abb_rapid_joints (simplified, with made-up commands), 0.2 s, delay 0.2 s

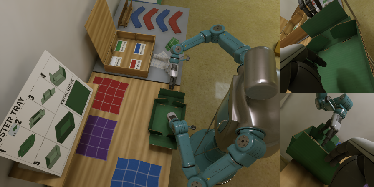R joints 80 59 -83 98 -49 54 105, 463 -172 109, -1 31 -95, -3 95 31, 69, tips 15 5 125, 21 89 125, 4 89 125. L joints 43 38 -46 125 53 -76 2, 417 90 68, 0 0 -100, -49 87 0, 63, tips 13 6 124, 15 -100 125, 6 -44 74. Torso joints 251. Base. Camera 467 628 1256, 13 -50 -85, -97 -25 0
T_ROB_R: MoveAbsJ [80.0,58.7,-83.3,97.9,-48.6,54.4,105.4], v10, fine, tool0;
T_ROB_R: g_MoveTo 69.2;
T_ROB_R: Set_thumb [15.0,4.8,124.6];
T_ROB_R: Set_index [21.0,89.1,125.5];
T_ROB_R: Set_middle [4.0,89.0,125.4];
T_ROB_L: MoveAbsJ [42.9,37.9,-45.5,125.1,53.3,-76.0,1.7], v10, fine, tool0;
T_ROB_L: g_MoveTo 62.8;
T_ROB_L: Set_thumb [13.2,5.8,124.3];
T_ROB_L: Set_index [15.1,-100.2,125.2];
T_ROB_L: Set_middle [6.2,-43.7,73.8];
Set_torso [251.3];
Set_base [0.0,0.0,0.0];

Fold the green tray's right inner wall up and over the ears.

T_ROB_R: MoveAbsJ [80.0,58.7,-83.3,97.8,-48.7,54.4,105.4], v10, fine, tool0;
T_ROB_R: Set_thumb [15.1,4.8,124.6];
T_ROB_R: Set_index [21.0,88.8,125.4];
T_ROB_R: Set_middle [4.0,88.7,125.4];
T_ROB_L: MoveAbsJ [44.1,37.4,-42.3,130.7,46.3,-84.1,18.7], v150, fine, tool0;
T_ROB_L: g_MoveTo 71.6;
T_ROB_L: Set_thumb [15.7,11.9,122.9];
T_ROB_L: Set_index [15.4,-105.0,123.6];
T_ROB_L: Set_middle [6.1,-43.7,74.2];
